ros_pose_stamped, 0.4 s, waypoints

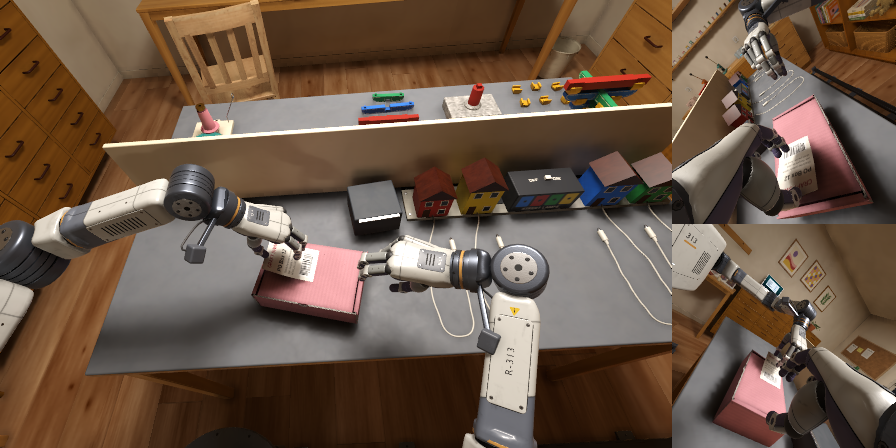R 569 -314 164, 2 50 -86, -3 86 50, 51, tips 15 13 124, 23 80 125, 7 80 125, -10 40 66, -22 39 60. L 588 -98 122, 2 -2 -100, -32 95 -3, 52, tips 15 -13 124, 24 -80 125, 6 -80 125, -10 -40 66, -22 -39 60. Base. Camera 335 -335 696, 51 21 -83, 30 -95 -5
right_pose: {position: {x: 0.5687, y: -0.3141, z: 0.1638}, orientation: {x: -0.011, y: 0.965, z: 0.260, w: 0.015}}
right_gripper: {position: 0.0515}
right_thumb: {thumb_x: 0.0151, thumb_y: 0.0135, thumb_z: 0.1243}
right_index: {index_x: 0.0234, index_y: 0.0798, index_z: 0.1250}
right_middle: {middle_x: 0.0067, middle_y: 0.0801, middle_z: 0.1251}
right_ring: {ring_x: -0.0101, ring_y: 0.0400, ring_z: 0.0662}
right_little: {little_x: -0.0216, little_y: 0.0388, little_z: 0.0599}
left_pose: {position: {x: 0.5883, y: -0.0980, z: 0.1224}, orientation: {x: -0.161, y: 0.987, z: -0.013, w: 0.009}}
left_gripper: {position: 0.0519}
left_thumb: {thumb_x: 0.0153, thumb_y: -0.0134, thumb_z: 0.1237}
left_index: {index_x: 0.0237, index_y: -0.0804, index_z: 0.1253}
left_middle: {middle_x: 0.0063, middle_y: -0.0802, middle_z: 0.1250}
left_ring: {ring_x: -0.0100, ring_y: -0.0404, ring_z: 0.0664}
left_little: {little_x: -0.0217, little_y: -0.0386, little_z: 0.0596}
base: {forward: 0.0000, left: 0.0000, turn_left: 0.000}

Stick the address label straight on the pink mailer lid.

right_pose: {position: {x: 0.5688, y: -0.3142, z: 0.1636}, orientation: {x: -0.011, y: 0.965, z: 0.260, w: 0.015}}
right_gripper: {position: 0.0512}
right_thumb: {thumb_x: 0.0149, thumb_y: 0.0133, thumb_z: 0.1243}
right_index: {index_x: 0.0233, index_y: 0.0798, index_z: 0.1250}
right_middle: {middle_x: 0.0066, middle_y: 0.0801, middle_z: 0.1251}
right_ring: {ring_x: -0.0102, ring_y: 0.0400, ring_z: 0.0659}
right_little: {little_x: -0.0211, little_y: 0.0392, little_z: 0.0596}
left_pose: {position: {x: 0.5878, y: -0.1005, z: 0.1231}, orientation: {x: -0.130, y: 0.991, z: -0.013, w: 0.009}}
left_gripper: {position: 0.0516}
left_thumb: {thumb_x: 0.0143, thumb_y: -0.0134, thumb_z: 0.1247}
left_index: {index_x: 0.0237, index_y: -0.0803, index_z: 0.1253}
left_middle: {middle_x: 0.0063, middle_y: -0.0803, middle_z: 0.1249}
left_ring: {ring_x: -0.0100, ring_y: -0.0401, ring_z: 0.0661}
left_little: {little_x: -0.0215, little_y: -0.0386, little_z: 0.0596}
